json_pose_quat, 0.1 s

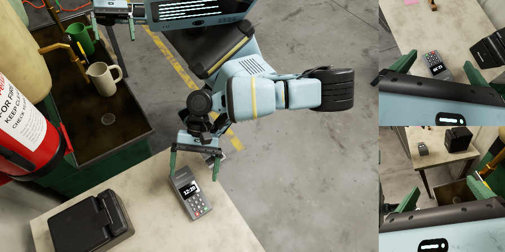R 395 -95 280, 30 79 -54, 95 -20 24, 110. L 398 444 181, 46 57 -68, 79 -61 3, 110. Camera 520 635 838, -25 -44 -86, -86 51 -1
{"right": {"position": [0.395, -0.095, 0.280], "rotation": [0.212, -0.643, -0.596, -0.432], "gripper": 0.110}, "left": {"position": [0.398, 0.444, 0.181], "rotation": [0.162, -0.819, -0.413, -0.364], "gripper": 0.110}}

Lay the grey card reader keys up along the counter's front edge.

{"left": {"position": [0.404, 0.433, 0.158], "rotation": [0.188, -0.787, -0.481, -0.337]}}
